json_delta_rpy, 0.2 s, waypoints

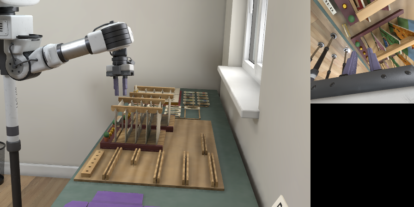R 551 277 183, 8 -19 -98, 96 -25 12, 26. Base. Camera 816 -1447 526, -6 97 -22, 100 7 3

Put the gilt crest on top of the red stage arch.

{"arm": {"position": {"x": -36.2, "y": 33.7, "z": -78.7}, "rotation": {"roll": 0.0, "pitch": -0.1, "yaw": 1.4}}, "base": {"forward": -0.5, "left": -0.3, "turn_left": 0.0}}
